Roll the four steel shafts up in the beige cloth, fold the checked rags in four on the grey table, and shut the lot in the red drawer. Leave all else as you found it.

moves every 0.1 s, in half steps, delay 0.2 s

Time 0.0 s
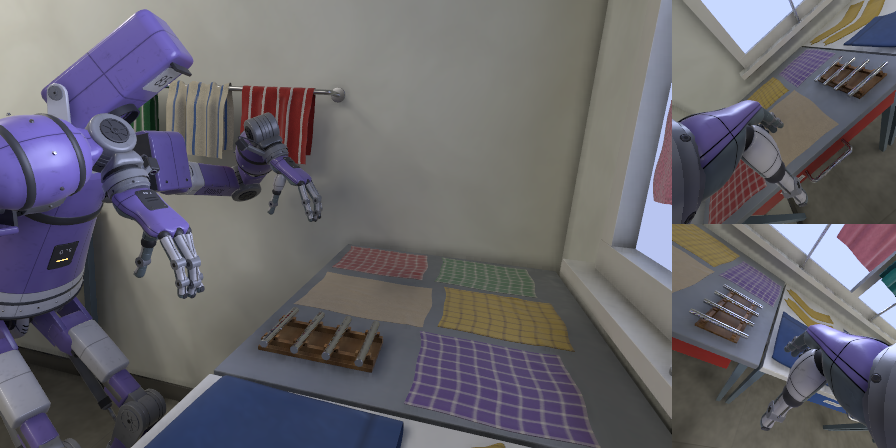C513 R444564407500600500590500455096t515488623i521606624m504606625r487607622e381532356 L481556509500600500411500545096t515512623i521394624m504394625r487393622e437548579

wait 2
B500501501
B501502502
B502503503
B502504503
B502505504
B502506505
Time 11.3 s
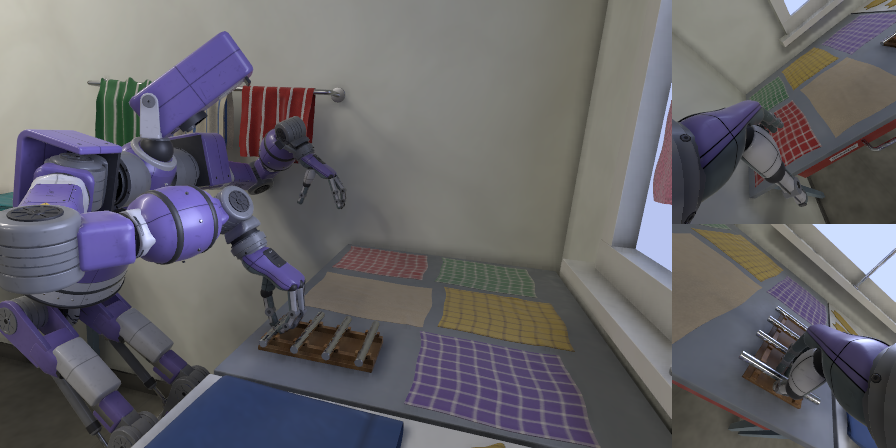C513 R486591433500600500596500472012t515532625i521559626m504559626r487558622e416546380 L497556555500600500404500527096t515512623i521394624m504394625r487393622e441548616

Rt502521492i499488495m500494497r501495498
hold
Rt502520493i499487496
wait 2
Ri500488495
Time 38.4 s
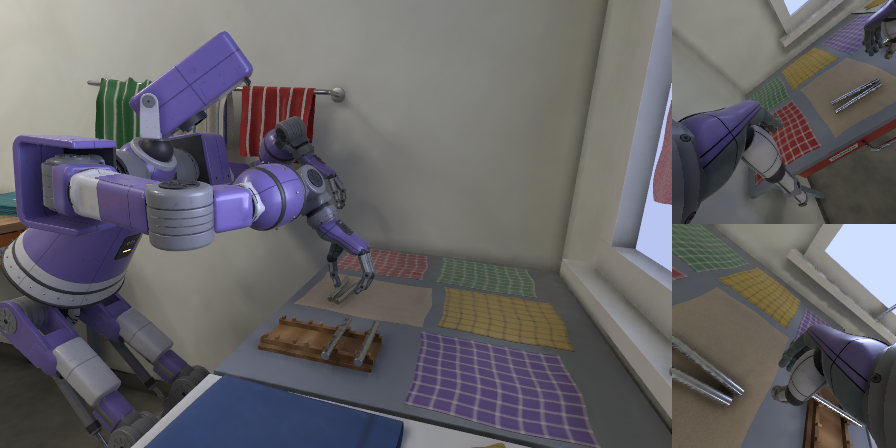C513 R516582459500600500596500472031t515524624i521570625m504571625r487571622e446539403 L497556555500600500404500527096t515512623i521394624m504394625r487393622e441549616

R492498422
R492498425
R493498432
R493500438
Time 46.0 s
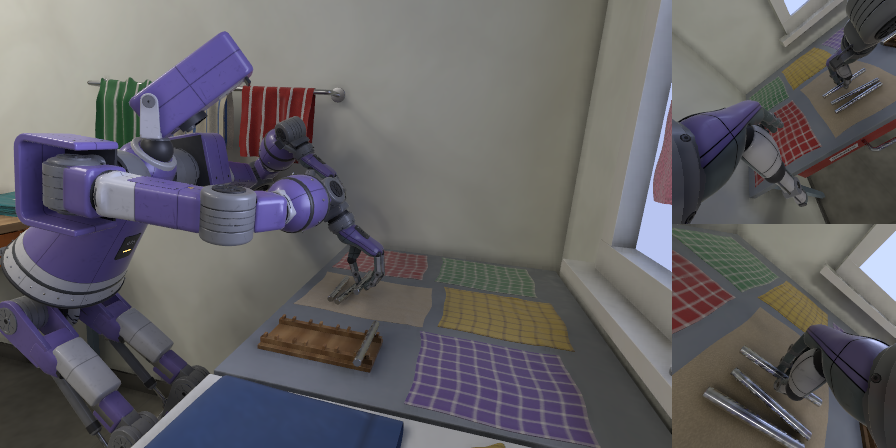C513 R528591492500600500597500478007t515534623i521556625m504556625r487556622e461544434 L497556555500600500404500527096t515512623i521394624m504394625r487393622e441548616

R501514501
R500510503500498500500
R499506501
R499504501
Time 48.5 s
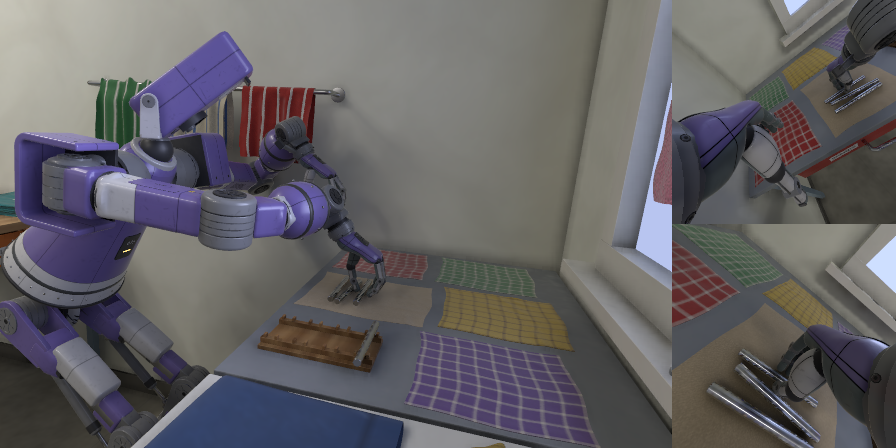C513 R528595492500600500598500479017t516530624i521562625m504563625r487564622e461546434 L497556555500600500404500527096t515512623i521394624m504394625r487393622e441548616

R500488500
R500484500
R500484500
R500486500
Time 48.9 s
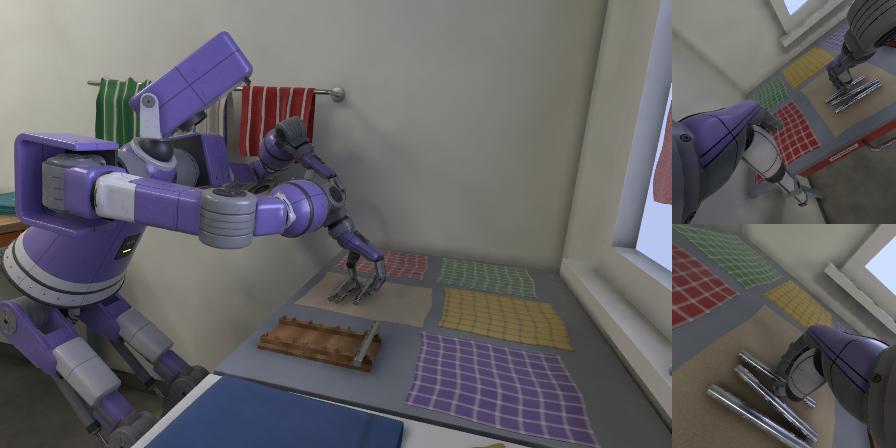C513 R528593492500600500598500479017t516530624i521562625m504563625r487564622e461545434 L497556555500600500404500527096t515512623i521394624m504394625r487393622e441548616

hold
R501496499
hold
hold
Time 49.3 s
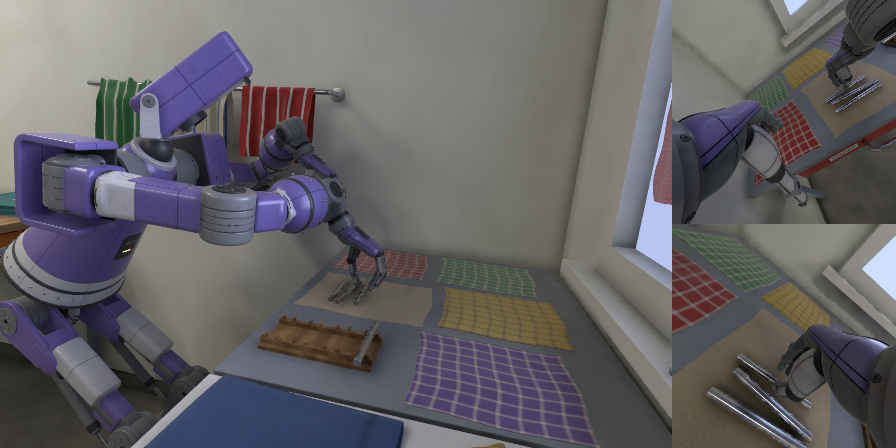C513 R528591492500600500598500479017t516530624i521562625m504563625r487564622e461544434 L497556555500600500404500527096t515512623i521394624m504394625r487393622e441548616

R500494497t499497501i500504500m500504500r500503499
R498486493t499493501i500508500m500507500r500507499
R497474486
R497466475m500504500
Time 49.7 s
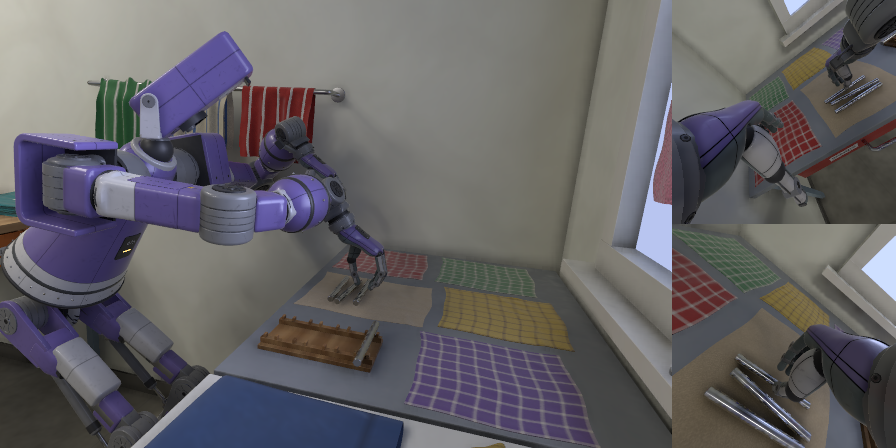C513 R528590491500600500598500479023t515528625i521566625m504566625r487567621e461543433 L497556555500600500404500527096t515512623i521394624m504394625r487393622e441548616

R496470455
R497476434500502500500
R497486417500504500500
R498494410
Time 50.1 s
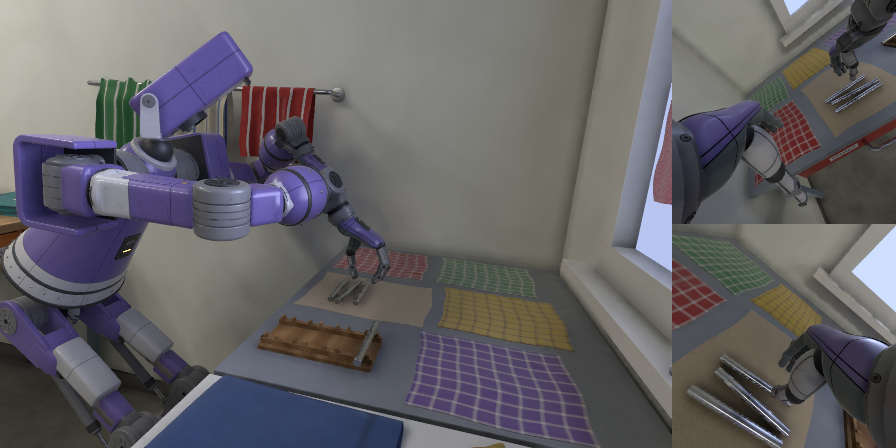C513 R527584483501600500598500479031t514524625i521570625m504570625r487571621e459540426 L497556555500600500404500527096t515512623i521394624m504394625r487393622e441548616

R497498408
R498498407499502501500
R497498405500504500500
R498498407500504500500
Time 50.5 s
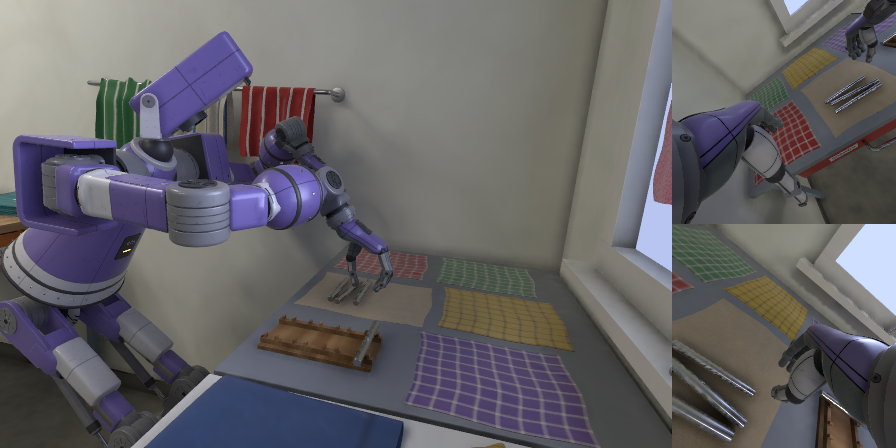C513 R527583464500600500597500477031t514524625i521570625m504570625r487571621e452539412 L497556555500600500404500527096t515512623i521394624m504394625r487393622e441549616

R497498411
R499498415499502501500
R497498419500504500500
R499498424
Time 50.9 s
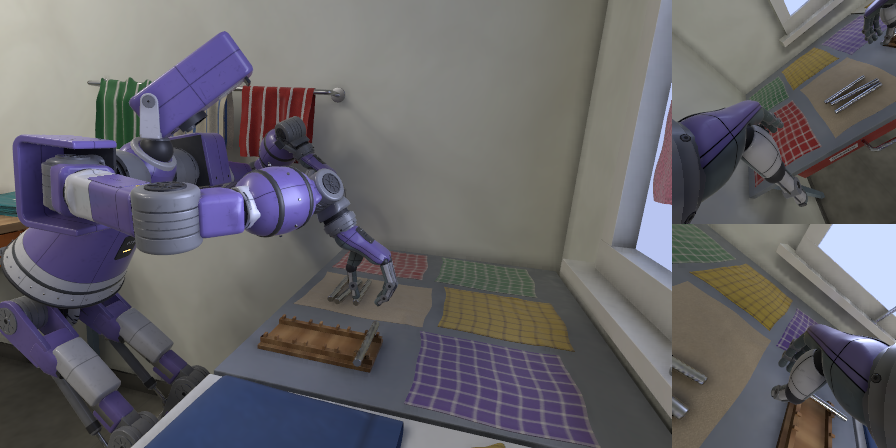C513 R526582445500600500597500475031t514524625i521570625m504570625r487571621e445539401 L497556555500600500404500527096t515512623i521394624m504394625r487393622e441548616

R499498429
R499500435500502500500
R499506443
R498514451
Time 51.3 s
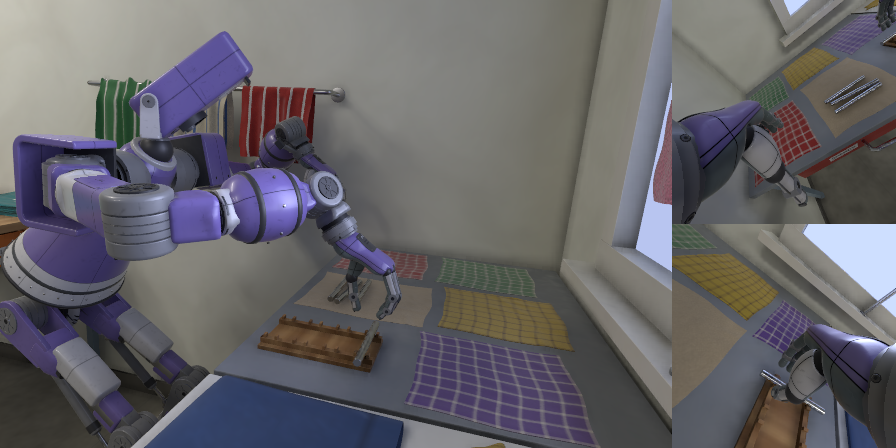C513 R526582431501600500596500473031t514524625i521570625m504570625r487571621e439540395 L497556555500600500404500527096t515512623i521394624m504394625r487393622e441548616

R497524463500502500500
R497530477
R498532487
R498530493
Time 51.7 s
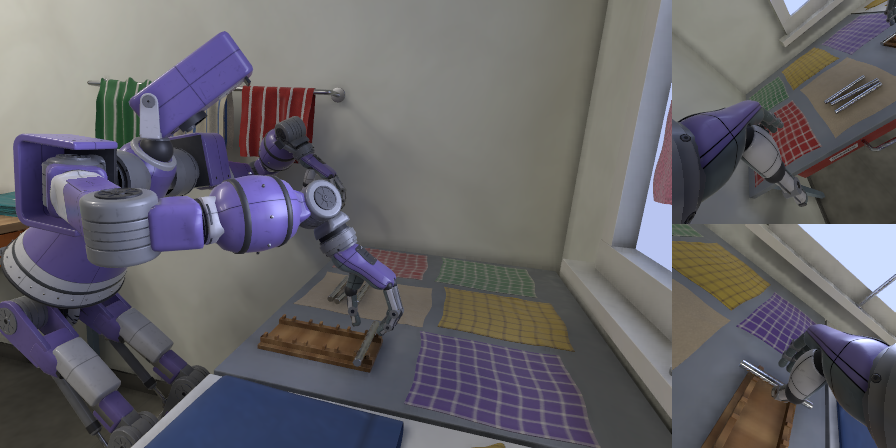C513 R525586423500600500596500472031t514524625i521570625m504570625r487571621e435542392 L497556555500600500404500527096t515512623i521394624m504394625r487393622e441548616

R499526496
R499520496
R500512497
R500508497
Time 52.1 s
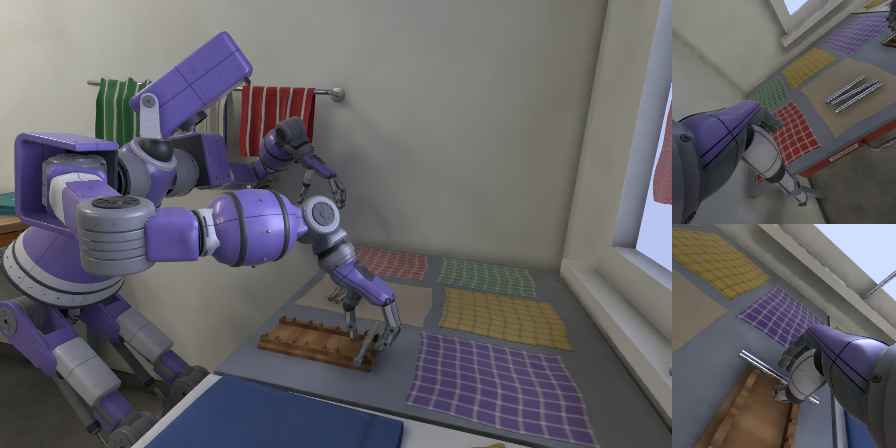C513 R525592422500600500596500472031t514524625i521570625m504570625r487571621e434544391 L497556555500600500404500527096t515512623i521394624m504394625r487393622e441548616

hold
hold
hold
Rt501508500i500496500m500495500r500496500
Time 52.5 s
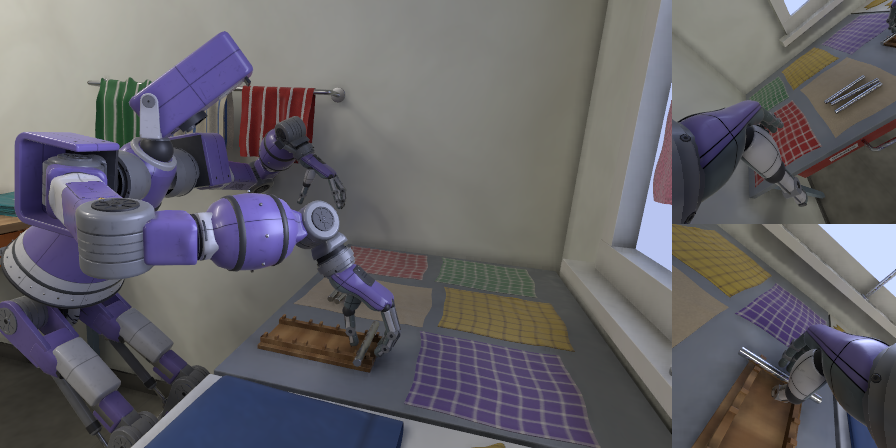C513 R525593421501600500596500472031t514524625i521570625m504570625r487571621e434545391 L497556555500600500404500527096t515512623i521394624m504394625r487393622e441548616

hold
Rt500507500i500496500m500494500r500496500
Rt500506500i500495500m500494500r500496500
Rt500505500m500494500r500496500
Rt500506500i500495500m500494500r500496500
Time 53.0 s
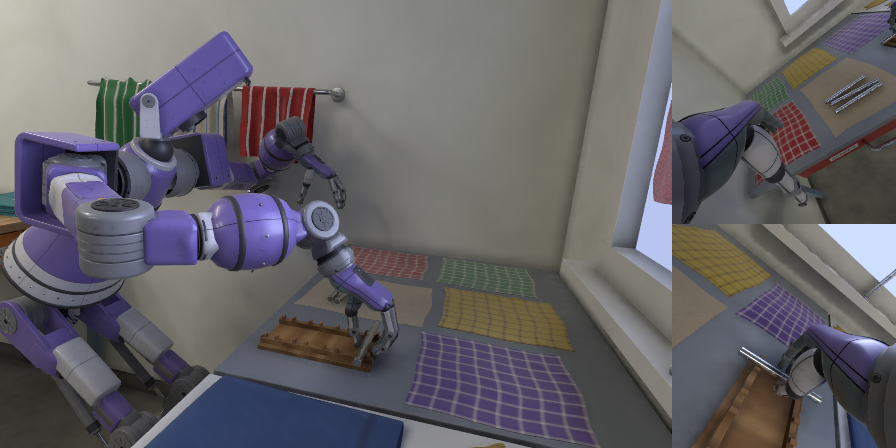C513 R525593421501600500596500472017t515532625i521565625m504564626r487566621e434545391 L497556555500600500404500527096t515512623i521394624m504394625r487393622e441548616

Rt500500499i500495500m500494500r500496500
Ri500495500m500499499r500496500
Ri500495500r500496500
Ri500495500r500496500
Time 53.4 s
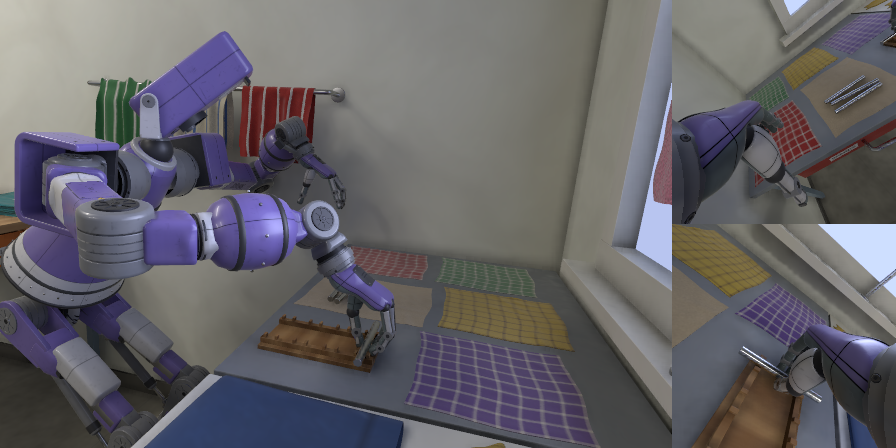C513 R525593421501600500596500472010t515533625i521559626m504558626r487560621e434545391 L497556555500600500404500527096t515512623i521394624m504394625r487393622e441548616

Rt500505499i500498499m500498500r500493500
Rt501514496i500494497m501495499
Rt502523492i499490496m501493498r501497499
Rt502524491i499489496r501496498
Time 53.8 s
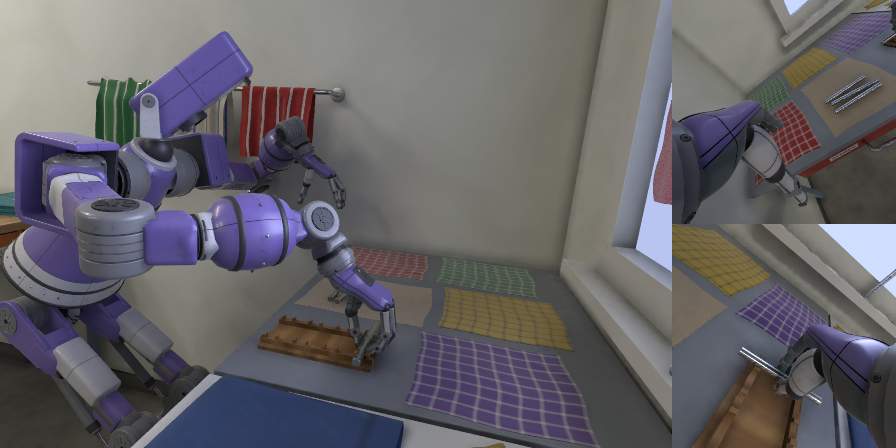C513 R525593421501600500596500472009t515533624i521557625m504557625r487556622e434545391 L497556555500600500404500527096t515512623i521394624m504394625r487393622e441548616

Ri499488495
Rm500494497
hold
hold
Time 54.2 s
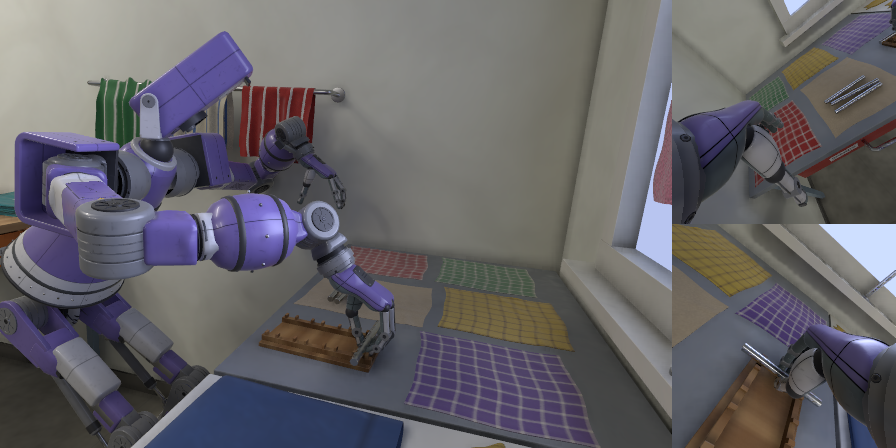C513 R525593421500600500596500472005t516536624i521556625m504556625r487556622e434545391 L497556555500600500404500527096t515512623i521394624m504394625r487393622e441548616

R500494500
R500490500
R500484500
R500478500
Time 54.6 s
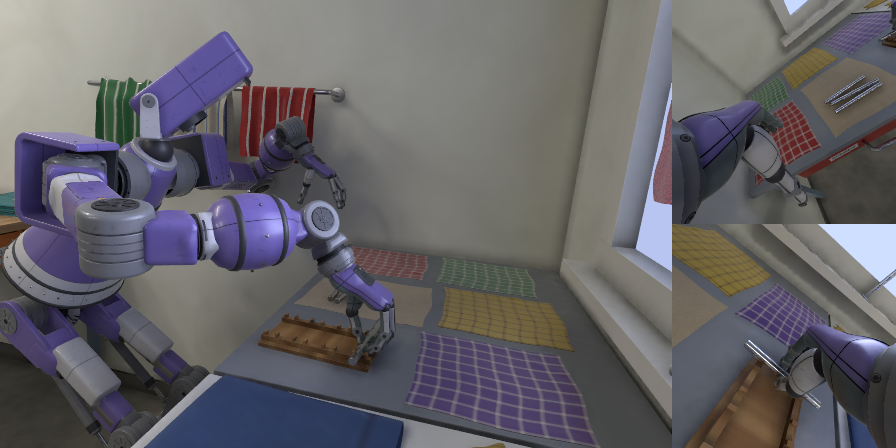C513 R525592421501600500596500472004t516537623i521556625m504556624r487555621e434544391 L497556555500600500404500527096t515512623i521394624m504394625r487393622e441548616

R500470503
R502466510
R503470525t500519493
R506480542499498501500
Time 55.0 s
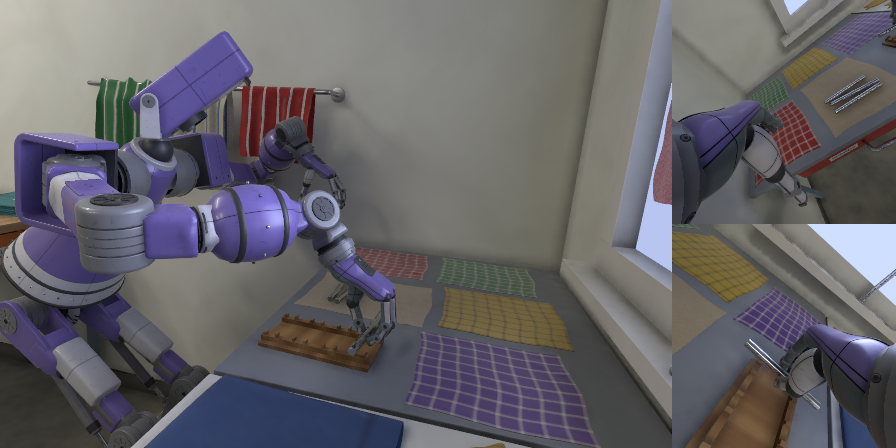C513 R525587422501600500596499472004t516537623i521556625m504556624r487555621e435542391 L497556555500600500404500527096t515512623i521394624m504394625r487393622e441548616

R509490556
R508496564500498500500
R510500571500498500500
R510500576500498500500
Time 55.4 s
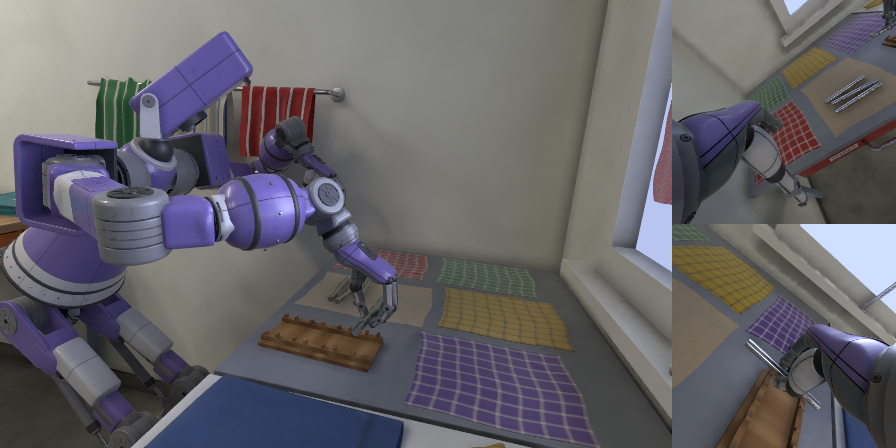C513 R527584432500600500596500473003t516537624i521556625m504556624r487555621e440541396 L497556555500600500404500527096t515512623i521394624m504394625r487393622e441548616

R513500579500498500500
R511500578500498500500
R511500578500496500500
R511500580t499519493m500495498r501496498
